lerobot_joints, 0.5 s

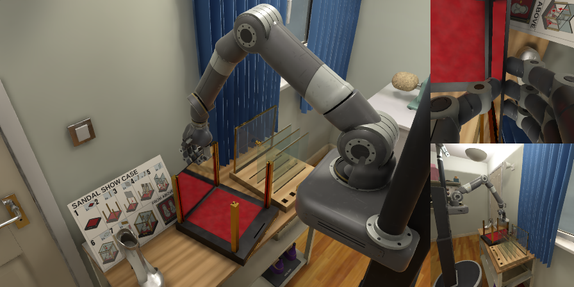R joints -4 49 -7 97 7 29 -26, 676 -9 995, 16 2 -99, 98 10 16, 0, tips 0 -13 176, 30 10 178, 0 10 178, -30 10 178. Torso joints 962. Base. Camera -90 733 1814, 54 -61 -57, -77 -64 -4
{"j1.pos": -3.9, "j2.pos": 49.3, "j3.pos": -6.9, "j4.pos": 96.8, "j5.pos": 7.2, "j6.pos": 29.4, "j7.pos": -26.1, "grip.pos": 0, "thumb_x.pos": 0.0, "thumb_y.pos": -12.7, "thumb_z.pos": 175.9, "index_x.pos": 30.3, "index_y.pos": 10.3, "index_z.pos": 177.6, "middle_x.pos": 0.0, "middle_y.pos": 10.2, "middle_z.pos": 177.8, "ring_x.pos": -30.3, "ring_y.pos": 10.1, "ring_z.pos": 177.8, "t1.pos": 962.2, "forward.pos": 0.0, "left.pos": 0.0, "turn_left.pos": 0.0}

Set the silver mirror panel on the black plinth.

{"j1.pos": -3.9, "j2.pos": 49.3, "j3.pos": -6.9, "j4.pos": 96.8, "j5.pos": 7.3, "j6.pos": 29.4, "j7.pos": -26.1, "grip.pos": 9, "thumb_x.pos": 0.0, "thumb_y.pos": -19.6, "thumb_z.pos": 176.0, "index_x.pos": 30.3, "index_y.pos": 17.3, "index_z.pos": 177.7, "middle_x.pos": 0.0, "middle_y.pos": 17.1, "middle_z.pos": 177.9, "ring_x.pos": -30.3, "ring_y.pos": 17.1, "ring_z.pos": 177.8, "t1.pos": 962.2, "forward.pos": 0.1, "left.pos": 0.0, "turn_left.pos": 0.0}
